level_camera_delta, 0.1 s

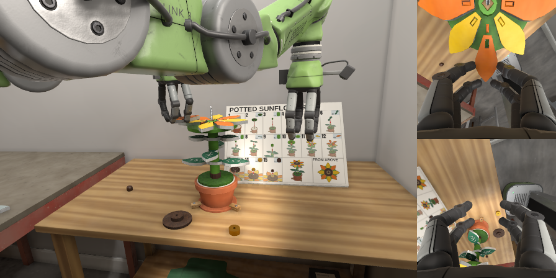R 203 140 542, 0 100 0, -48 0 -88, 49, tips 18 -33 147, 18 32 147, -18 32 146, -18 -32 147. L -94 110 658, 0 100 1, 51 1 -86, 35, tips 18 24 147, 18 -26 146, -18 -16 144, -18 16 144. Base. Camera 402, -2 26 97, 100 7 0

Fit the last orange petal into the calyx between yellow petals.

R500500501t500500500i500501500m500500500r500500500 L501501497499497500485t500492498i500510497m500500500r500501500 B500500500
